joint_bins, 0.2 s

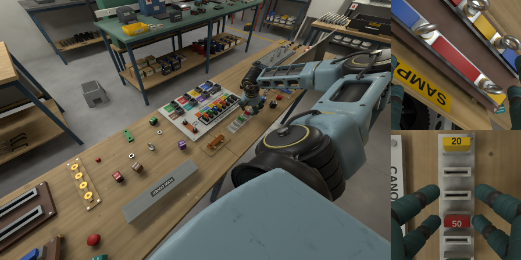R joints 45 105 -74 99 -108 61 7, 309 -649 930, 0 -38 -93, -100 1 0, 33, tips 19 -23 131, 19 26 132, -19 25 131, -19 -24 131. L joints 132 99 -116 125 -86 106 -19, 336 397 1083, 0 0 -100, 68 -73 0, 112, tips 19 66 131, 19 -66 131, -19 -66 131, -19 66 131. Torso joints 753. Base. Head -45 51. Camera 106 -54 1447, 45 -44 -78, -70 -71 0

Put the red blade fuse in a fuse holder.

128 129 128 129 128 128 128 52 128 129 128 128 127 128 128 127 128 128 129 128 128 128 128 128 128 128 128 255 128 128 128 128 128 128 128 128 128 128 128 128 128 128 128 128 128 128
